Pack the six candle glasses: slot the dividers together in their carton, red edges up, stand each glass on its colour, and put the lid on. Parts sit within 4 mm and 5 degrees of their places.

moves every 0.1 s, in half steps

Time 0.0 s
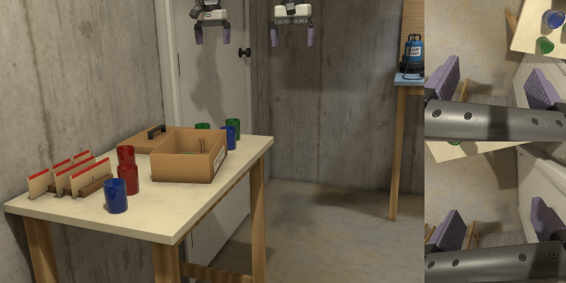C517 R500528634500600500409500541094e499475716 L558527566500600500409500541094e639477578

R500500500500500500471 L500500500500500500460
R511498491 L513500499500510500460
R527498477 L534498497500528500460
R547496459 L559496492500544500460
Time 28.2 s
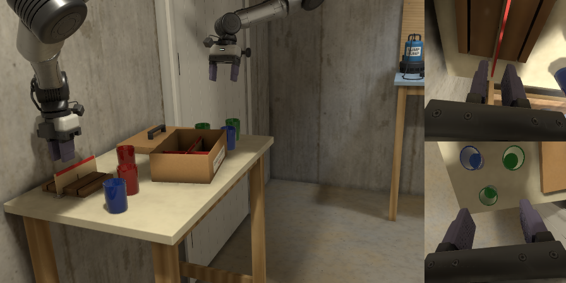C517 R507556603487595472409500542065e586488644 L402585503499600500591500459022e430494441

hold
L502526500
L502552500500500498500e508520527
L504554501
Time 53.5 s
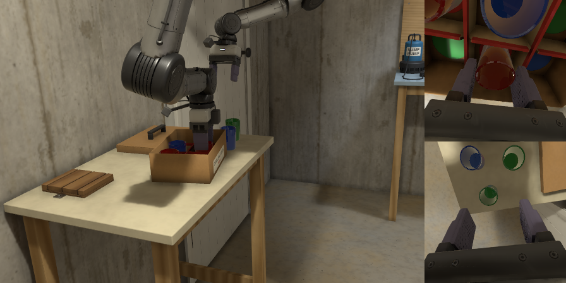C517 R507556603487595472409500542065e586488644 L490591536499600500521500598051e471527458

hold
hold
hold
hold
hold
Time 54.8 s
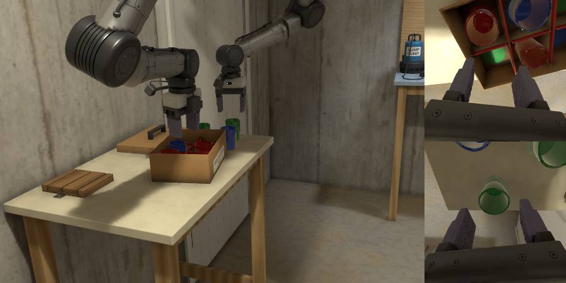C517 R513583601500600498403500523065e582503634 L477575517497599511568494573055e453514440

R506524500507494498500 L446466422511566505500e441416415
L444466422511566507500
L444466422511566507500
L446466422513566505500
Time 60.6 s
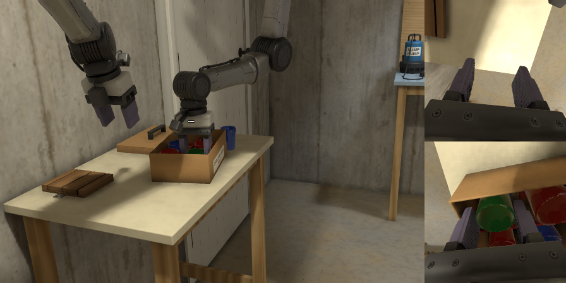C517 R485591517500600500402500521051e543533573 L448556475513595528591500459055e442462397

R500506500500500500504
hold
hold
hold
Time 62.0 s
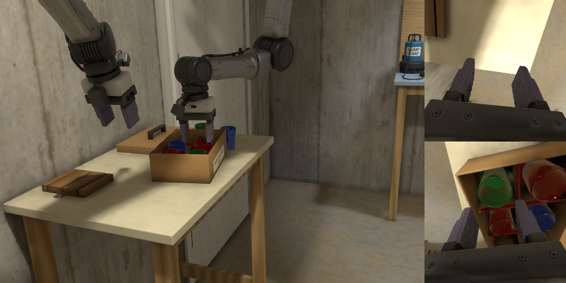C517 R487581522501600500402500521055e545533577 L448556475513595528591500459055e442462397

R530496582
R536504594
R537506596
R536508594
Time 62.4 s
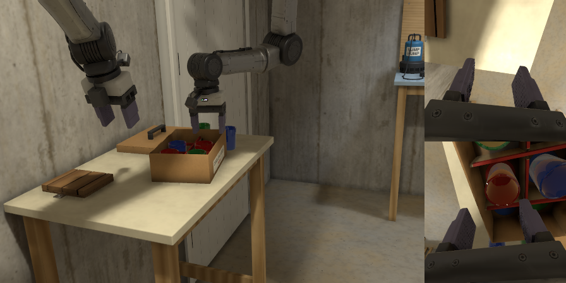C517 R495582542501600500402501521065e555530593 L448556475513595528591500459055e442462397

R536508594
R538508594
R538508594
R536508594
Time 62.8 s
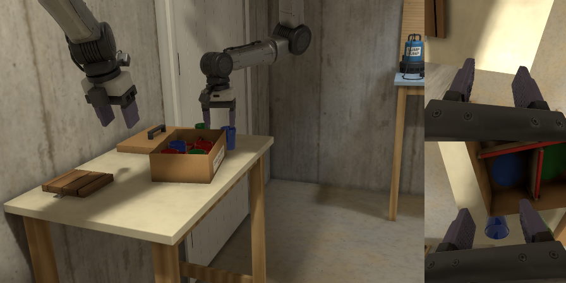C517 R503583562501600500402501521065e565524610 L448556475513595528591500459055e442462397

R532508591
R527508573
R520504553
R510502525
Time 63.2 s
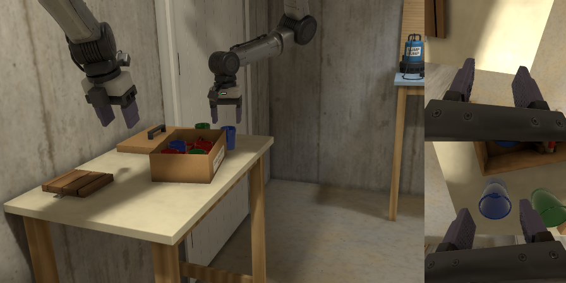C517 R508585577501600500402501521065e572517621 L448556475513595528591500459055e442462397

hold
hold
hold
R500518500500500502500
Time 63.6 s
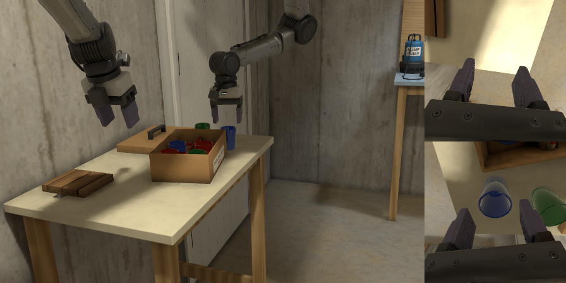C517 R508585577501600500402500521065e572516621 L448556475513595528591500459055e442462397

R502534500
R502534499
R500524500500500500482
R500514502
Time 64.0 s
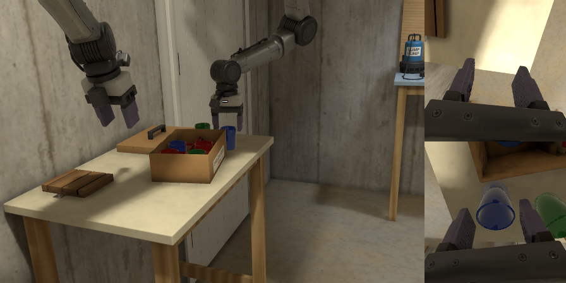C517 R509591577500600500402500521065e572517620 L448556475513595528591500459055e442462397

R500506500
hold
hold
hold
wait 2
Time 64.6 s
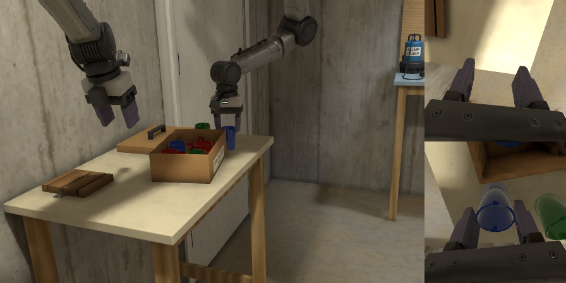C517 R509592577500600500402500521051e572517619 L448556475513595528591500459055e442462397

R500472500
R500440500
R500412502
R497402497
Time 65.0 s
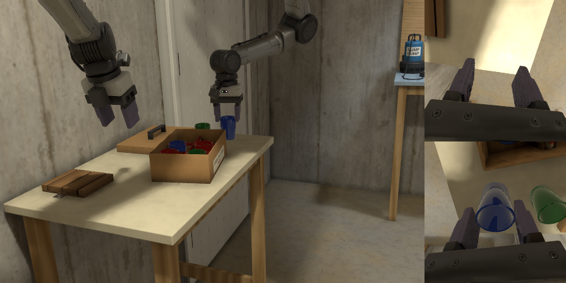C517 R509581577500600500402500521051e573515623 L448556475513595528591500459055e442462397

R483422477
R467454452
R451480425e449548441
R443496415 Le495496503
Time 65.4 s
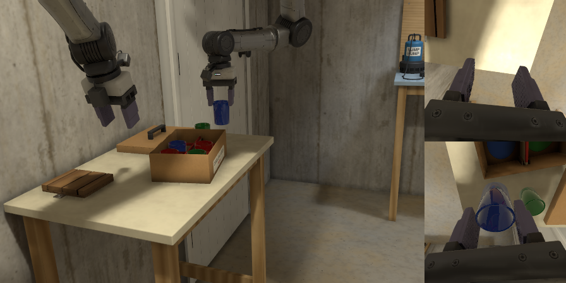C517 R502569567500600500402500521051e566519618 L448556475513595528591500459055e442462397

R449504425
R461504444
R480502472
hold
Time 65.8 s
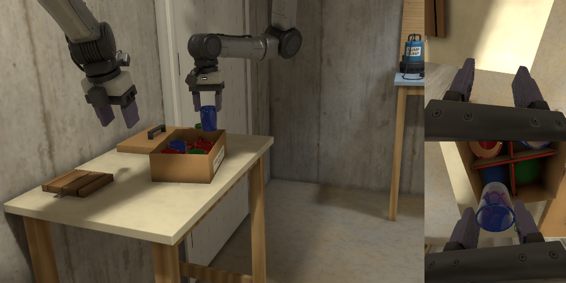C517 R494570555500600500402500521051e557526607 L448556475513595528591500459055e441462398

R500500500
hold
R500504500
R502526500498500500500
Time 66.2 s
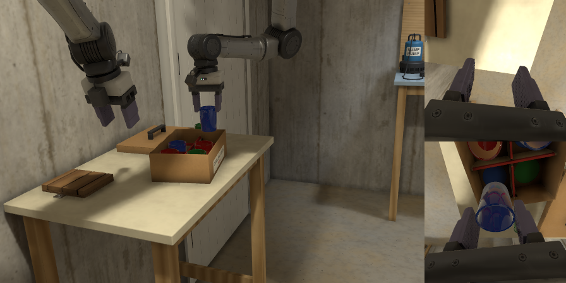C517 R494570555500600500402500521051e557526607 L448556475513595528591500459055e441462398

R502552500
R500570500
R500574500
R500562500
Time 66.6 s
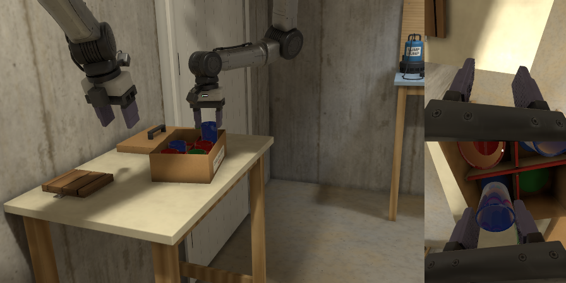C517 R494584555500600499402501521051e558527605 L448556475513595528591500459055e441462398

R500544500
R500528500
R500516500500500500510
R500506500500500500504
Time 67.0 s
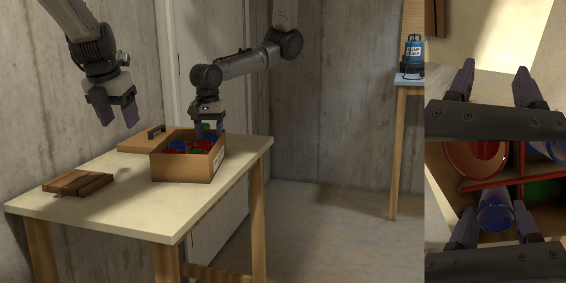C517 R494591555500600499402500521051e557527604 L448556475513595528591500459055e441462398

hold
hold
hold
hold
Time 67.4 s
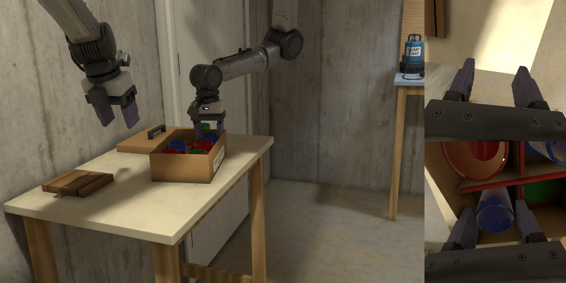C517 R494591555500600499402500521055e557527604 L448556475513595528591500459055e441462398

R500500500
hold
hold
R500476500
R499452506
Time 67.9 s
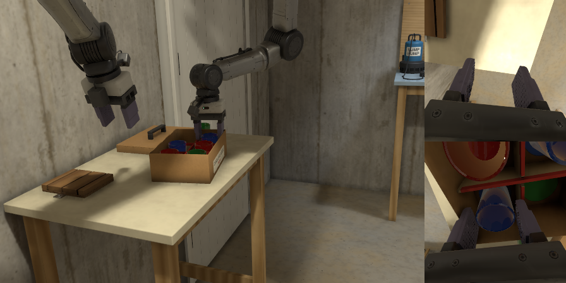C517 R494591555500600499402501521055e558527604 L448556475513595528591500459055e441462398

R494450530
R489464557500500500510
R485480583
R483494599
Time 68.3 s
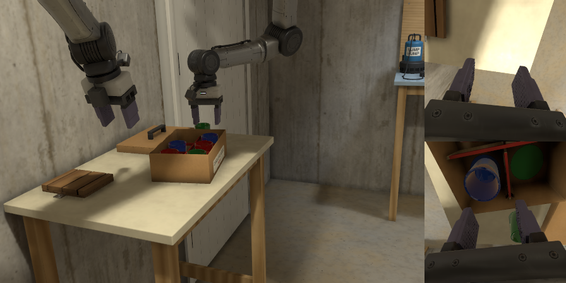C517 R492581566500600499402500521055e558523613 L448556475513595528591500459055e441462397

R481508607
R481514605
R487516583
R491514560
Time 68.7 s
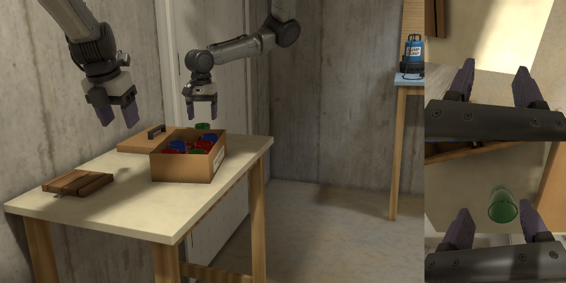C517 R488583587500600499402500521065e559517623 L448556475513595528591500459055e441462397

R494510530
R498504510502502500500
hold
R500500498500500500500
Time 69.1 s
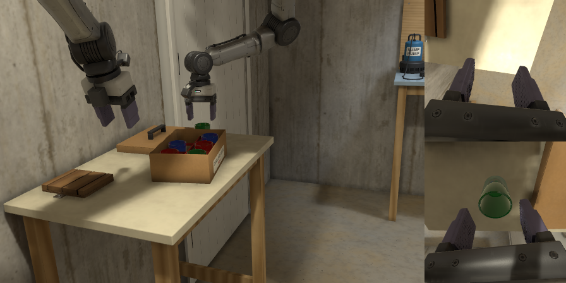C517 R488585591500600500402500522065e559516624 L448556475513595528591500459055e441462398

hold
R500502500
R500518500
R500532500
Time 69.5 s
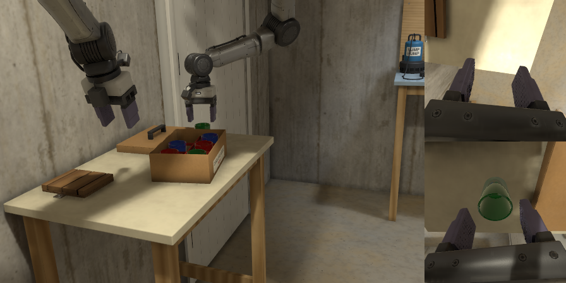C517 R488587591500600500402500522065e559516624 L448556475513595528591500459055e441462398

R500532500
R500524500500500500482
R500514500
R500506498
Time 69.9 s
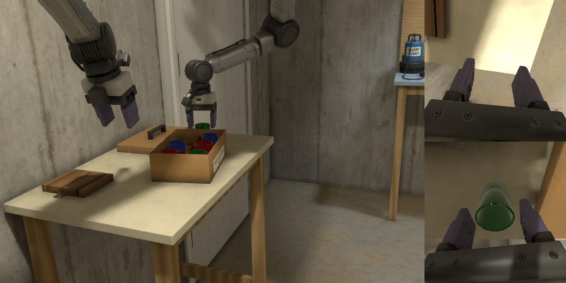C517 R488592591500600500402500522065e558518622 L448556475513595528591500459055e441462398

hold
hold
hold
hold
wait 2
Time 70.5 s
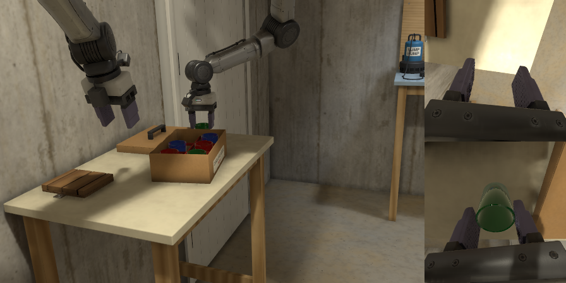C517 R488592591500600500402500522050e558518622 L448556475513595528591500459055e441462398

R500472500
R499442498
R492418483
R483410461
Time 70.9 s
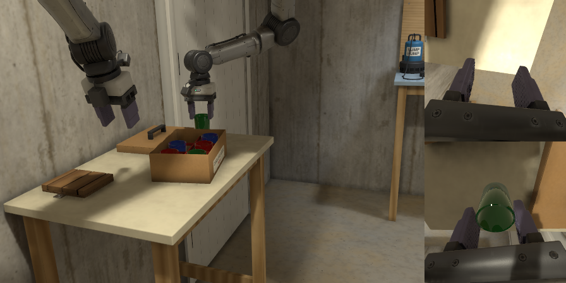C517 R487581590500600500402500522050e558516625 L448556475513595528591500459055e441462398

R473422435
R466446417e456528456
R461474401
R462494399
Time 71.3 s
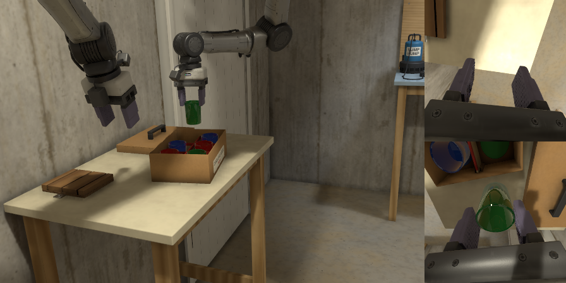C517 R481569573500600499402500522050e549521617 L448556475513595528591500459055e441462398

R468502417
R478504441
R489502470
R496502491
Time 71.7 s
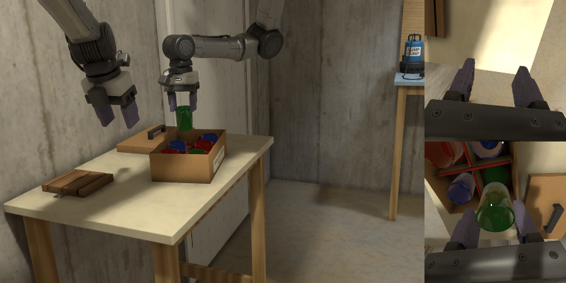C517 R475570559500600500402500522050e542525607 L448556475513595528591500459055e441462398

hold
hold
R500524500498498500500
R500552500
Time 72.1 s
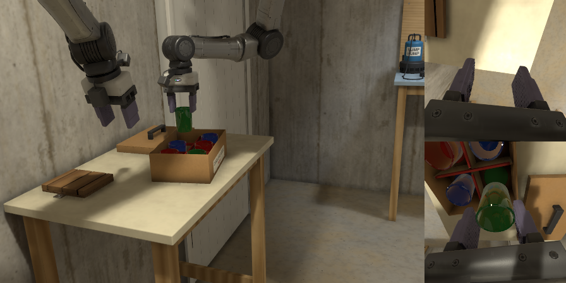C517 R475572559500600499402500521050e542525607 L448556475513595528591500459055e441462398

R500570500500500500500
R500574498
R500564500
R502546500
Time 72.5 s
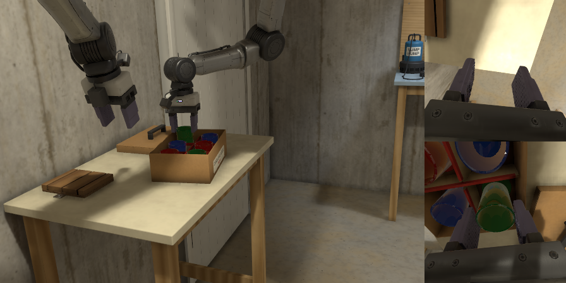C517 R475587559500600499402501521050e542526604 L448556475513595528591500459055e441462398

R500526500
R500514500500500500505
R500506500
hold
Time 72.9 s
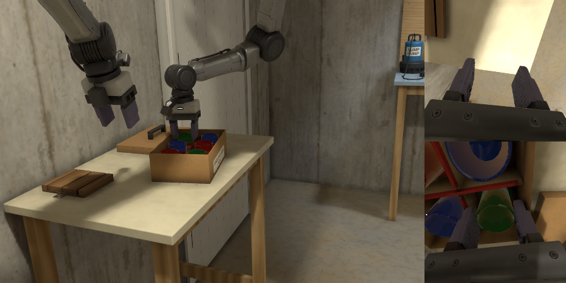C517 R475591559500600499402501521053e542527602 L448556475513595528591500459055e441462398

hold
hold
hold
R500478500
R497454503
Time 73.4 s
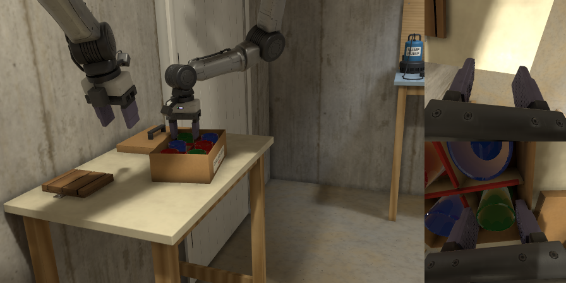C517 R476589559501600499402501521055e542526603 L448556475513595528591500459055e441462398

R490450514
R480460530500500500479
R466480551
R454496573500502500500
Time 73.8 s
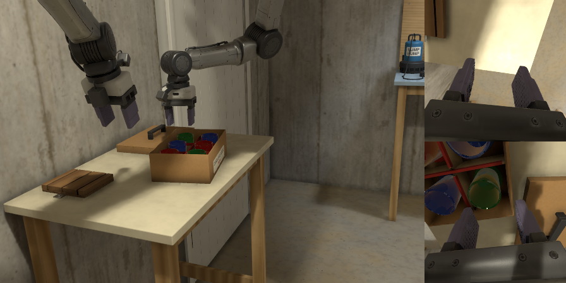C517 R471581565500600499402500521055e540524608 L448556475513595528591500459055e441462398

R448504584500506500500
R448506584500510500500
R448510584502512500500
R448510584501512502500
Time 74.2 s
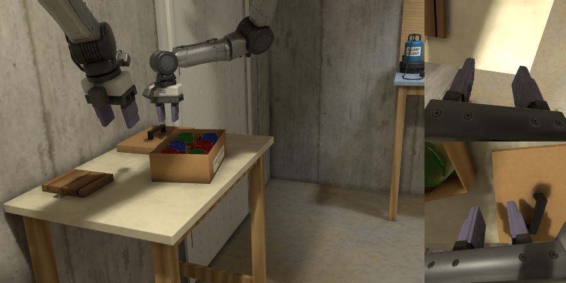C517 R460582583501600499404501527034e534520613 L448556475513595528591500459055e441462398

R448508584500512502500
R450508580500512500500
R459508564502510500500
R472506544502506500500
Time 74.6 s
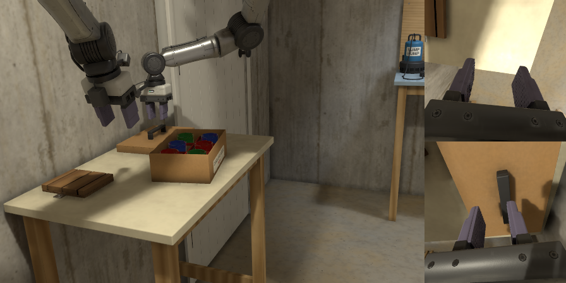C517 R450584600500600499406500535034e527517616 L448556475513595528591500459055e441462398

R486502523
hold
hold
hold
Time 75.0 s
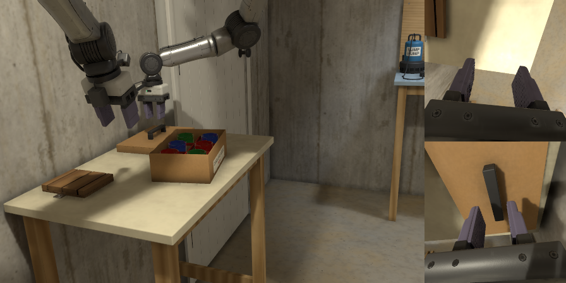C517 R448585603500600500407500536034e525516616 L448556475513595528591500459055e441462398

R500534498
R500564498500502500500
R501566496
R500548500500500500466
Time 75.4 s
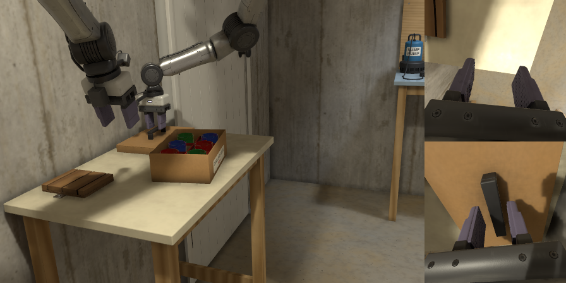C517 R448595602500600499407500537034e523517611 L448556475513595528591500459055e441462398

R500526502
R500510500
hold
hold
